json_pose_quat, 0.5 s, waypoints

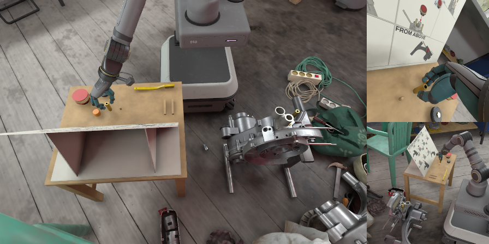R 441 -378 464, 0 0 -100, 50 -86 0, 21, tips 13 22 104, 20 56 105, 5 56 105. Base. Camera 881 -108 1099, -48 1 -88, 4 100 -1
{"arm": {"position": [0.441, -0.378, 0.464], "rotation": [0.001, 0.966, 0.260, 0.002], "gripper": 0.021, "thumb": [0.013, 0.022, 0.104], "index": [0.020, 0.056, 0.105], "middle": [0.005, 0.056, 0.105]}, "base": [0.000, 0.000, 0.000]}

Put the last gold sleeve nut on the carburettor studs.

{"arm": {"rotation": [0.000, 0.965, 0.261, 0.002], "gripper": 0.005, "thumb": [0.013, 0.028, 0.105], "index": [0.020, 0.047, 0.105], "middle": [0.005, 0.046, 0.105]}}
